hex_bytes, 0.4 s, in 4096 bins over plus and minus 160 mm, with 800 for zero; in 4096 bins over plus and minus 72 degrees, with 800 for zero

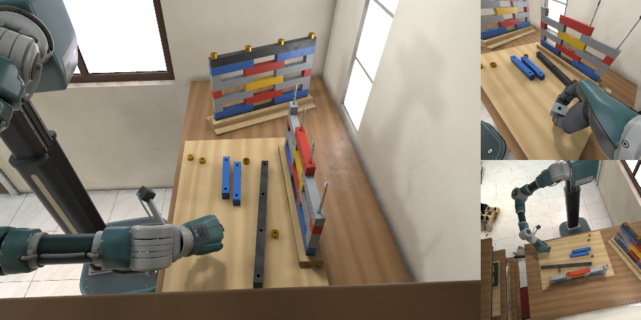R -106 636 401, -17 91 37, 90 0 43, 17, tips 15 30 124, 23 62 125, 6 61 125, -10 40 61, -21 40 55. Base. Camera 743, -1 70 72, 100 2 0

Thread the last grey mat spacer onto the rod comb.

803AFF44E7B08028BEF8F8008008008008008008008008008018067EC7FC7FD7F3800800800
